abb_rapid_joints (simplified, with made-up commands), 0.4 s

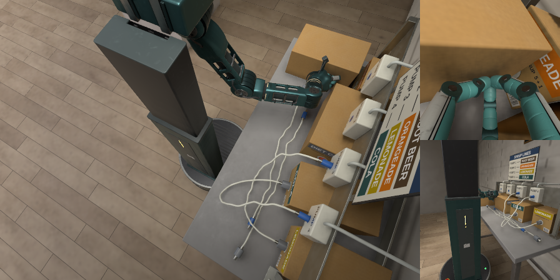R joints 74 20 70 67 -84 24, 401 -454 95, 71 -50 -50, -57 -82 1, 0, tips 0 -7 152, 7 4 153, -7 4 153. Torso joints 716. Base. Camera -337 -364 1028, 23 26 -94, 50 -86 -11
MoveAbsJ [73.6,20.4,70.3,66.9,-83.7,23.7], v10, fine, tool0;
g_MoveTo 0.0;
Set_thumb [0.0,-7.1,151.8];
Set_index [7.2,4.1,152.8];
Set_middle [-6.6,3.8,153.2];
Set_torso [715.9];
Set_base [0.0,0.0,0.0];

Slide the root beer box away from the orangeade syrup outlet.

MoveAbsJ [70.9,25.6,61.4,67.1,-82.4,20.4], v100, fine, tool0;
g_MoveTo 32.1;
Set_thumb [0.0,20.3,130.6];
Set_index [-27.9,-15.9,117.5];
Set_middle [28.8,-16.6,116.6];
Set_base [-0.4,0.0,-0.1];
